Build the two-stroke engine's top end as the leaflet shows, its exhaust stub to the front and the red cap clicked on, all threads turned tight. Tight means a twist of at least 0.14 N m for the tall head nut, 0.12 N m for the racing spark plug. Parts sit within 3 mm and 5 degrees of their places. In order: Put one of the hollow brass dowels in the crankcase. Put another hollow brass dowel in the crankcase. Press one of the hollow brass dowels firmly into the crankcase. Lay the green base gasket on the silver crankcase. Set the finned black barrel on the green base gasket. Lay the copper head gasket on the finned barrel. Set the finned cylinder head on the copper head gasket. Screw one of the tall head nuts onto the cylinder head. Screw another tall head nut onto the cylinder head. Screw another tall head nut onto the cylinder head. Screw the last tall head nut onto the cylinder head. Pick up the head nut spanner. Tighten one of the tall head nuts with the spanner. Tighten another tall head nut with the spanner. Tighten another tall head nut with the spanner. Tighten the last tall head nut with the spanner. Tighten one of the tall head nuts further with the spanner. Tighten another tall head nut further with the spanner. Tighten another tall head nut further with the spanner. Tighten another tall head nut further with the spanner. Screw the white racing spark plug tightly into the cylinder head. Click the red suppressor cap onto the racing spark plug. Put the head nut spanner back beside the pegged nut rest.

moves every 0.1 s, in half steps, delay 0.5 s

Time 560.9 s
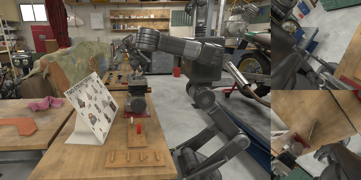C520 R496559582525500403498600500066t515506624i524587625m506588626r490540566l479539559e562522637 L511561489498600500410498545000t521456580i518456623m506457575r490460566l478462560e513508432

L510490538501370498500i496485501e527496429
L499496530501370498500i501510499e536482426
L494498527503368499500i502516498e545468427
L493496524503368499500i502514498e554452432
L497494525504370501500i501508498e558430455
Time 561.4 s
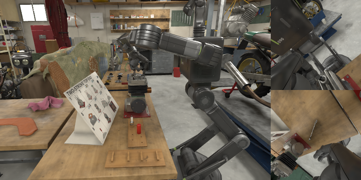C520 R495559581525500403498600500066t515506624i524587625m506588626r490540566l479539559e563523637 L510559492499600500400499494000t521456580i515435628m506457575r490460566l478462560e516504427

L500494529503372502500i501508498e563398485
L501494530503380502500e569366530
L502496526502396501500e577344579
L500504517502424501500
L498510506502452501500
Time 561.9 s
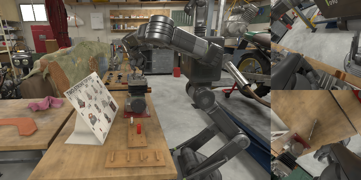C520 R495559582525500403498600500066t515506624i524587625m506588626r490540566l479539559e563522637 L509558499500600498456499410000t521456580i516446626m506457575r490460566l478462560e524499411

L498508499502476501500
hold
L501500496
hold
hold
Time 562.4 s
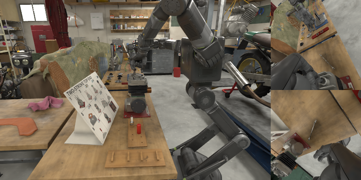C520 R496559583525500403498600499066t515506624i524587625m506588626r490540566l479539559e563522637 L509559506500600499536499407000t521456580i517452625m506457575r490460566l478462560e540470420

L502504501
L501512498
L499520497
L501524496
L502530494i500498501
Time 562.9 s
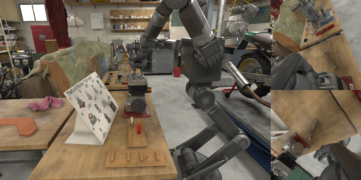C520 R495559582525500403498600500066t515506624i524587625m506588626r490540566l479539559e562522637 L509560505500600500542500409000t521456580i517452625m506457575r490460566l478462560e544464426

L504538491i499495502
L507542493498526496500i499495502e451556469
L507542493495560497500e411632407
L507542490496586495500e395684392
L503536488498600496500i498488505e410680433
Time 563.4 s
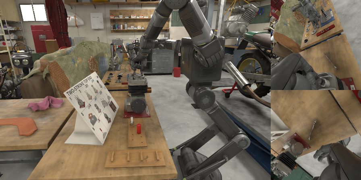C520 R496559582525500403498600500066t515506624i524587625m506588626r490540566l479539559e563522637 L508561506498600501542502409000t521456580i518456623m506457575r490460566l478462560e543464428

L503536488497610498500i498486505e424654484
L502536489497596498500i498486505e442612511
L501536488498558499500i497486505e465562520
Li497484506
Li497483506
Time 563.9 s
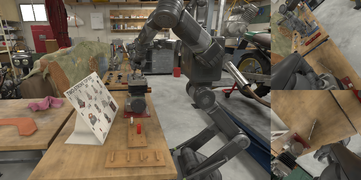C520 R496559582525500403498600500066t515506624i524587625m506588626r490540566l479539559e563522637 L509562507499600501506501400000t521457580i519462621m506457575r490460566l478462560e532481415

Li497482506
L498536489498510499500
L498538492498546499500i497479506
L500540493498586499500i496478506e458552561
L500540493497614498500i497479505e453552586
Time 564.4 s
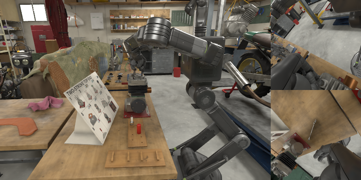C520 R496559582525500403497600500066t515506624i524587625m506588626r490540566l479539559e563522637 L509561507499600501457500410000t521456580i519460621m506457575r490460566l478462560e522501415

L500540493498614499500i496478506e458544593
L498540492498580499500i496475506
L497538491500538500500i496472507
Li496473507
Li496474506
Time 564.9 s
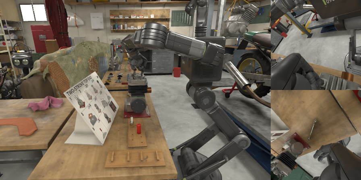C520 R496559582525500403498600500066t515506624i524587625m506588626r490540566l479539559e562523637 L510561507499600501429500430000t521456580i518458622m506457575r490460566l478462560e518504419

Li496475506
hold
L498528496
L498508496i496474506
L492494487499492497500i496474506
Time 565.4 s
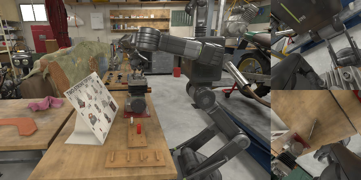C520 R496559582525500403498600500066t515506624i524587625m506588626r490540566l479539559e562522637 L510561507499600501406499467000t521456580i518459622m506457575r490460566l478462560e514508431

L484484474501476498500i496474505
L472480456501454498500i497477503e521484441
L460482438500434500500i497482502
L450488427500424500500i500499500
L446492427502422501500i502513498e542496410
L453500441502436501500i502516497e536494433
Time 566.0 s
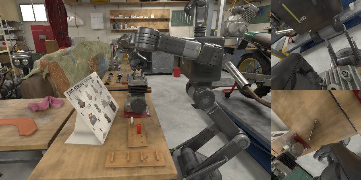C520 R495560582525500403498600500066t515506624i524587625m506588626r490540566l479539559e562523637 L508560506500600500407499464000t521456580i517449626m506457575r490460566l478462560e514507431

L469508464500458500500i502511497
L487514484500480500500i501506498
hold
Li500502500
hold
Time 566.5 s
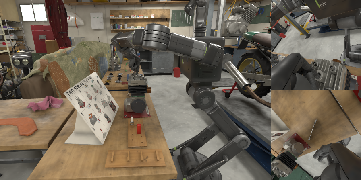C520 R496559582525500403498600500066t515506624i524587625m506588626r490540566l479539559e563523637 L497557491500600500439500421000t521456580i516444627m506457575r490460566l478462560e521505413

Li500501500
L502500497i500499500
L501508498
L501516498
L503522499
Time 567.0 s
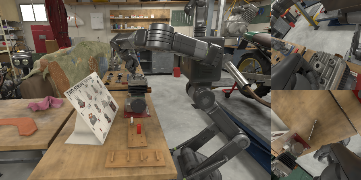C520 R495559582525500403498600500066t515506624i524587625m506588626r490540566l479539559e563523637 L494559488500600500450500413000t521456580i517452625m506457575r490460566l478462560e524505407

L502526497i499496502
L501534496i499496502
L498540492498508499500i499495502
L498542492497550498500e471526538
L500544490497596498500i499494502e454528575
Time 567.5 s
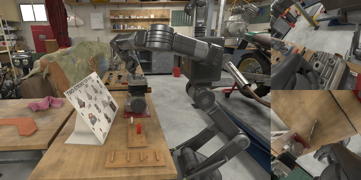C520 R496559582525500403498600500066t515506624i524587625m506588626r490540566l479539559e563523637 L494560489500600500450500414000t521456580i518454624m506457575r490460566l478462560e524506407

L500544493495628497500t500499500i499494502e443532604
L500542493497636498500i499492503e449528610
Re500504500 L497542493497638498500i498490504e460524608
Re500502500 L497542493497630498500i498488504e472518595
L493540495497588498500i498486505
